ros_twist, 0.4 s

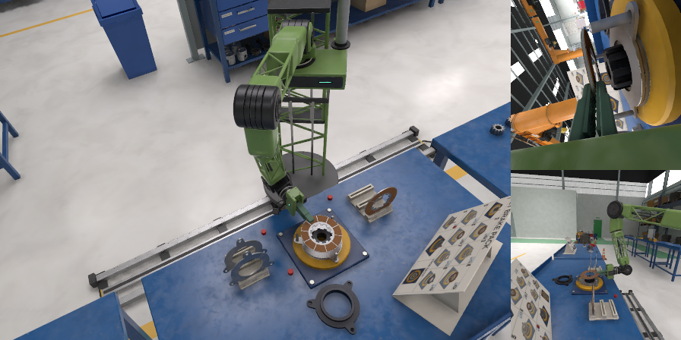R 801 136 97, 73 68 -10, -7 -7 -99, 5. Base. Camera 1537 178 1212, -65 -20 -74, -18 98 -10

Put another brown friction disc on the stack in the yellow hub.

twist: {linear: {x: 0.001, y: 0.003, z: -0.016}, angular: {x: 0.01, y: -0.03, z: -0.01}}
gripper: {position: 0.000}
cmd_vel: {linear: {x: 0.000, y: 0.000}, angular: {z: 0.000}}
